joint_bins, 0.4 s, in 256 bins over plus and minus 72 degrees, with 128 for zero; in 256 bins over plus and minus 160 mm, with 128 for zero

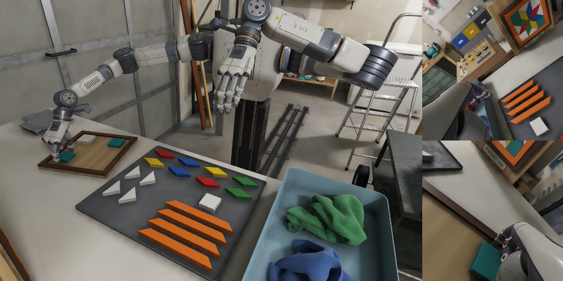R joints 65 63 -80 59 107 -40 -33, 625 -524 29, 0 0 -100, 96 28 0, 42, tips 15 8 125, 15 86 125, 6 43 67, -10 41 59, -21 40 53. L joints 102 38 -73 112 72 -98 70, 525 113 359, 0 0 -100, -100 0 0, 96, tips 15 12 123, 21 -106 124, 4 -106 125, -13 -107 122, -28 -104 102. Torso joints 686. Base. Camera 1102 347 608, -77 -37 -52, -45 89 3

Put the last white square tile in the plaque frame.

130 129 128 131 126 127 130 113 128 128 128 128 127 128 128 128 131 128 127 132 128 128 130 128 128 128 128 128 128 128 255 128 128 128 128 128 128 128 128 128 128 128 128 128 128 128 128 128 128 128
